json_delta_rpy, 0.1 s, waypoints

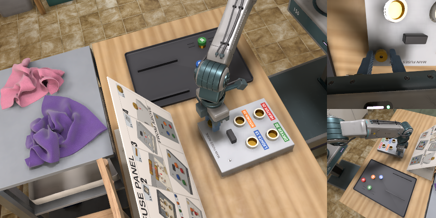R 668 265 54, 0 0 -100, -8 100 0, 34. Camera 906 787 999, -11 -55 -83, -93 34 -11

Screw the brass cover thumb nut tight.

{"arm": {"position": {"x": -0.2, "y": 0.7, "z": 0.6}, "rotation": {"roll": 0.1, "pitch": -0.2, "yaw": -0.1}, "grip": 0.00}}
